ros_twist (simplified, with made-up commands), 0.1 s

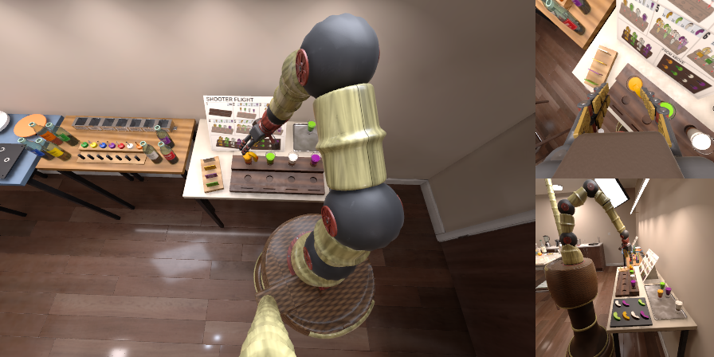R 569 41 233, 27 36 -89, 33 -91 -26, 64. Camera 35 167 1018, 40 -16 -90, -37 -93 0

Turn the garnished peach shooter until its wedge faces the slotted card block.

twist: {linear: {x: 0.061, y: 0.031, z: -0.069}, angular: {x: -0.76, y: 0.25, z: 1.04}}
gripper: {position: 0.064}
